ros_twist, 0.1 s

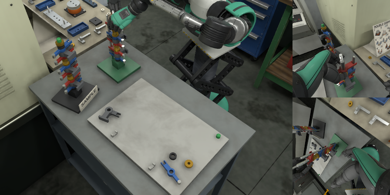R 404 -236 247, -2 99 -17, 40 -15 -90, 96, tips 15 -12 123, 21 106 124, 4 106 125, -13 107 122, -28 104 102. L 503 -87 269, 6 -48 -88, -99 -10 -1, 15, tips 15 -25 124, 15 -66 125, 7 -44 67, -10 -41 59, -21 -40 54. Base. Camera 918 925 1079, -31 -55 -77, -86 50 -1

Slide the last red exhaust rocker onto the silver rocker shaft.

right_twist: {linear: {x: 0.000, y: 0.000, z: 0.000}, angular: {x: 0.00, y: 0.00, z: 0.00}}
right_gripper: {position: 0.096}
right_thumb: {thumb_x: 0.000, thumb_y: 0.000, thumb_z: 0.000}
right_index: {index_x: 0.000, index_y: 0.000, index_z: 0.000}
right_middle: {middle_x: 0.000, middle_y: 0.000, middle_z: 0.000}
right_ring: {ring_x: 0.000, ring_y: 0.000, ring_z: 0.000}
right_little: {little_x: 0.000, little_y: 0.000, little_z: 0.000}
left_twist: {linear: {x: 0.000, y: 0.000, z: 0.000}, angular: {x: 0.00, y: 0.00, z: 0.00}}
left_gripper: {position: 0.014}
left_thumb: {thumb_x: 0.010, thumb_y: 0.020, thumb_z: 0.000}
left_index: {index_x: 0.000, index_y: -0.010, index_z: 0.000}
left_middle: {middle_x: 0.000, middle_y: 0.000, middle_z: 0.000}
left_ring: {ring_x: 0.000, ring_y: 0.000, ring_z: 0.000}
left_little: {little_x: 0.000, little_y: 0.000, little_z: 0.000}
cmd_vel: {linear: {x: 0.000, y: 0.000}, angular: {z: 0.00}}
